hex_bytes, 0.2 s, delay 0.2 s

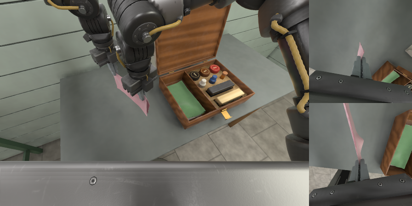R -45 367 267, 0 100 0, 71 0 71, 2. L -179 367 403, 1 100 0, 71 0 71, 2. Base. Head 0 57. Camera 583, 0 84 54, 100 0 0

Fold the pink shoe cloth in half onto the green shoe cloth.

800800800800800800FFF800800800800800800FF680080069F800800
